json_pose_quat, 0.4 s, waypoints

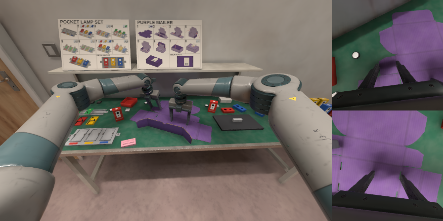R 710 38 16, 14 -3 -99, -17 -99 0, 95. L 826 234 31, 36 -13 -92, -18 -98 7, 62. Base. Camera 140 19 492, 81 16 -57, 19 -98 0
{"right": {"position": [0.710, 0.038, 0.016], "rotation": [0.007, 0.994, -0.084, 0.073], "gripper": 0.095}, "left": {"position": [0.826, 0.234, 0.031], "rotation": [0.051, 0.977, -0.081, 0.189], "gripper": 0.062}, "base": [0.000, 0.000, 0.000]}

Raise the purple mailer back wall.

{"right": {"position": [0.708, 0.038, -0.002], "rotation": [0.005, 0.995, -0.077, 0.070], "gripper": 0.096}, "left": {"position": [0.823, 0.210, 0.063], "rotation": [0.060, 0.977, -0.082, 0.187], "gripper": 0.060}}
